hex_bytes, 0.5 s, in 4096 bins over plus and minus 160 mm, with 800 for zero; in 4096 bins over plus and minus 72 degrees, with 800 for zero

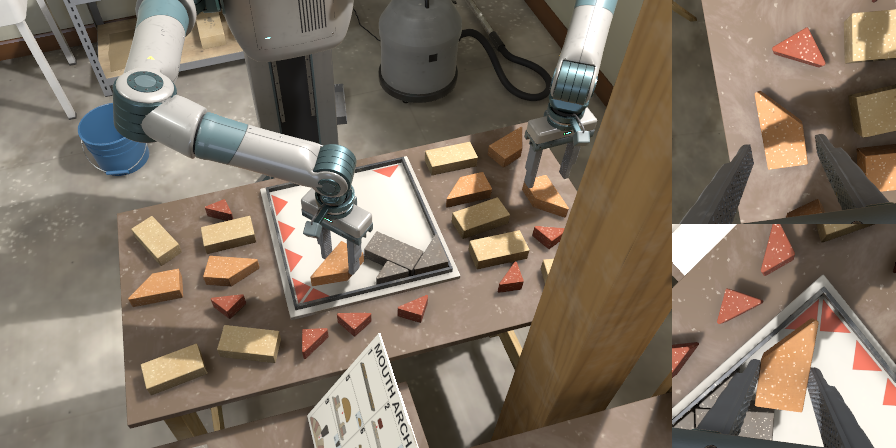R -54 1064 754, -1 100 1, -81 -1 58, 55. L 397 1083 970, 0 100 0, -96 0 -27, 72. Base. Camera 1980, -5 78 62, 100 6 0

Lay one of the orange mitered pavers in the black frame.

7417508198068017BEA56800800800800800800701800800800
